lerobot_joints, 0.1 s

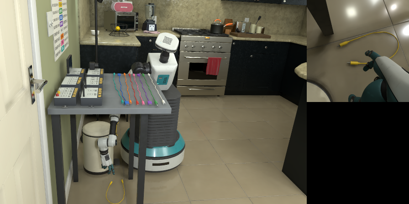R joints 16 27 66 39 -58 -46, 271 -439 144, -53 -21 -82, 68 46 -57, 85, tips 15 26 124, 26 141 100, 4 111 124, -10 40 66, -22 39 59. Torso joints 15. Base. Camera 2102 -585 1338, -91 24 -34, 24 97 6
{"j1.pos": 16.4, "j2.pos": 27.0, "j3.pos": 66.5, "j4.pos": 38.7, "j5.pos": -58.4, "j6.pos": -46.2, "grip.pos": 89, "thumb_x.pos": 14.8, "thumb_y.pos": 25.9, "thumb_z.pos": 124.0, "index_x.pos": 25.9, "index_y.pos": 140.6, "index_z.pos": 100.1, "middle_x.pos": 4.2, "middle_y.pos": 111.3, "middle_z.pos": 124.5, "ring_x.pos": -10.0, "ring_y.pos": 39.9, "ring_z.pos": 66.2, "little_x.pos": -21.7, "little_y.pos": 39.1, "little_z.pos": 59.2, "t1.pos": 15.0, "forward.pos": 0.0, "left.pos": 0.0, "turn_left.pos": 0.0}

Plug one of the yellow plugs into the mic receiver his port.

{"j1.pos": 16.2, "j2.pos": 26.7, "j3.pos": 66.1, "j4.pos": 38.6, "j5.pos": -57.4, "j6.pos": -45.7, "grip.pos": 89, "thumb_x.pos": 14.9, "thumb_y.pos": 25.8, "thumb_z.pos": 124.0, "index_x.pos": 26.0, "index_y.pos": 140.7, "index_z.pos": 100.0, "middle_x.pos": 4.2, "middle_y.pos": 111.4, "middle_z.pos": 124.4, "ring_x.pos": -10.0, "ring_y.pos": 39.9, "ring_z.pos": 65.9, "little_x.pos": -21.2, "little_y.pos": 39.2, "little_z.pos": 58.6, "t1.pos": 15.0, "forward.pos": -0.1, "left.pos": 0.2, "turn_left.pos": 0.0}
